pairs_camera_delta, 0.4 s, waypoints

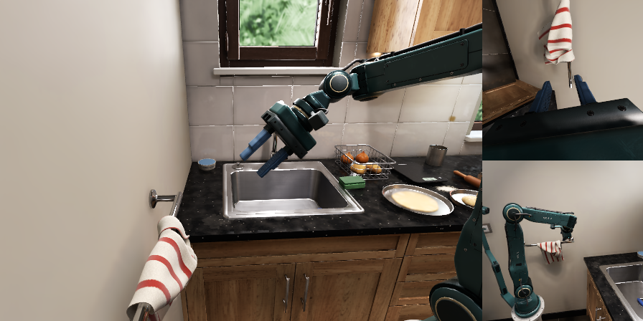R 28 5 528, -72 69 8, -65 -63 -44, 45. Camera 1404, 0 -93 -38

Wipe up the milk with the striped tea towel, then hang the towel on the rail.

position x=+4 y=-7 z=+1 rotation rx=-0.1 ry=-0.2 rz=+0.1
